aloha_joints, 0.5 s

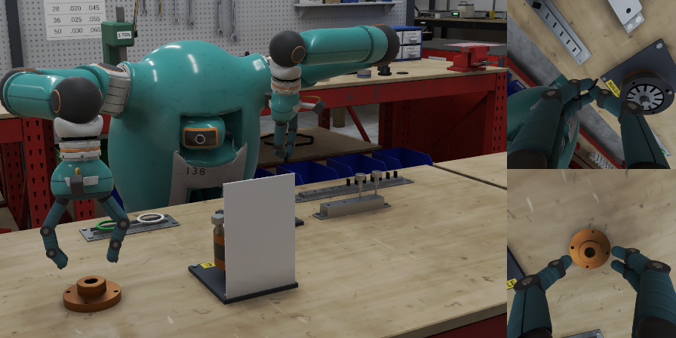R joints 105 71 -73 58 -89 87 -63, 650 -428 935, 14 -5 -99, -26 -96 1, 58, tips 0 -38 145, 12 37 146, -12 37 146. L joints 123 47 -77 98 -59 101 37, 400 55 987, -29 11 -95, 68 -67 -29, 0, tips 0 5 144, 12 -5 146, -12 -3 145. Torso joints 404. Base. Camera 1627 -632 1320, -86 43 -26, 45 89 -2
[2.151, 0.822, -1.343, 1.717, -1.034, 1.758, 0.644, 0.00, 0.000, 0.005, 0.144, 0.012, -0.005, 0.146, -0.012, -0.003, 0.145, 1.834, 1.233, -1.268, 1.013, -1.547, 1.512, -1.103, 0.46, 0.000, -0.038, 0.145, 0.012, 0.037, 0.146, -0.012, 0.037, 0.146, 0.404, 0.000, 0.000, 0.000]

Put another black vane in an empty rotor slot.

[2.181, 0.526, -1.371, 1.396, -1.066, 1.768, 0.643, 0.00, 0.000, -0.004, 0.140, 0.012, 0.004, 0.141, -0.012, 0.003, 0.143, 1.836, 1.234, -1.268, 1.015, -1.547, 1.513, -1.102, 0.46, 0.000, -0.038, 0.145, 0.012, 0.036, 0.147, -0.012, 0.037, 0.146, 0.404, 0.000, 0.000, 0.000]
